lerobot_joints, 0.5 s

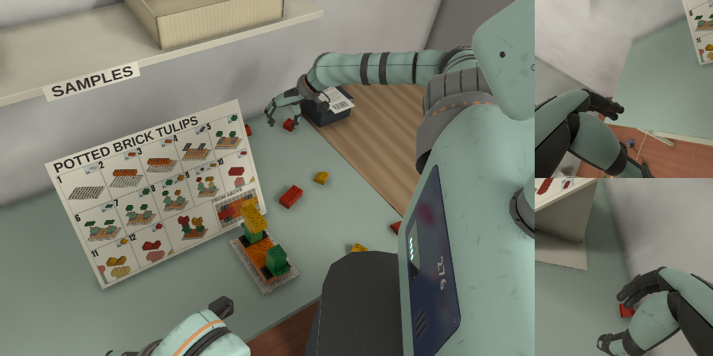R joints -29 65 12 90 94 -42 -9, 288 -595 888, 1 1 -100, 100 -4 1, 45, tips 13 11 104, 20 68 105, 5 68 105. L joints 71 57 -74 136 77 -108 130, 386 122 1053, 0 0 -100, -100 0 0, 81, tips 13 10 103, 18 -89 104, 3 -90 105. Torso joints 350. Base. Camera 226 253 1630, 7 -66 -75, -99 -16 4
{"right_j1.pos": -29.0, "right_j2.pos": 64.8, "right_j3.pos": 12.4, "right_j4.pos": 89.9, "right_j5.pos": 93.8, "right_j6.pos": -41.9, "right_j7.pos": -9.4, "right_grip.pos": 55, "right_thumb_x.pos": 12.5, "right_thumb_y.pos": 10.8, "right_thumb_z.pos": 104.2, "right_index_x.pos": 19.6, "right_index_y.pos": 68.1, "right_index_z.pos": 105.2, "right_middle_x.pos": 5.0, "right_middle_y.pos": 67.8, "right_middle_z.pos": 105.3, "left_j1.pos": 71.2, "left_j2.pos": 57.0, "left_j3.pos": -73.7, "left_j4.pos": 136.1, "left_j5.pos": 77.4, "left_j6.pos": -107.9, "left_j7.pos": 129.7, "left_grip.pos": 100, "left_thumb_x.pos": 12.8, "left_thumb_y.pos": 10.3, "left_thumb_z.pos": 103.3, "left_index_x.pos": 17.8, "left_index_y.pos": -89.0, "left_index_z.pos": 104.3, "left_middle_x.pos": 3.4, "left_middle_y.pos": -89.5, "left_middle_z.pos": 105.2, "t1.pos": 350.2, "forward.pos": 0.0, "left.pos": 0.0, "turn_left.pos": 0.0}

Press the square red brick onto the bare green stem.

{"right_j1.pos": -14.2, "right_j2.pos": 59.5, "right_j3.pos": 10.0, "right_j4.pos": 60.7, "right_j5.pos": 95.4, "right_j6.pos": -41.2, "right_j7.pos": -16.8, "right_grip.pos": 56, "right_thumb_x.pos": 12.6, "right_thumb_y.pos": 10.8, "right_thumb_z.pos": 104.3, "right_index_x.pos": 19.6, "right_index_y.pos": 67.8, "right_index_z.pos": 105.2, "right_middle_x.pos": 5.0, "right_middle_y.pos": 67.9, "right_middle_z.pos": 105.3, "left_j1.pos": 71.3, "left_j2.pos": 57.1, "left_j3.pos": -73.6, "left_j4.pos": 136.2, "left_j5.pos": 77.7, "left_j6.pos": -107.9, "left_j7.pos": 129.6, "left_grip.pos": 100, "left_thumb_x.pos": 12.8, "left_thumb_y.pos": 10.3, "left_thumb_z.pos": 103.3, "left_index_x.pos": 17.8, "left_index_y.pos": -89.0, "left_index_z.pos": 104.3, "left_middle_x.pos": 3.4, "left_middle_y.pos": -89.5, "left_middle_z.pos": 105.2, "t1.pos": 349.2, "forward.pos": 0.0, "left.pos": 0.0, "turn_left.pos": 0.0}
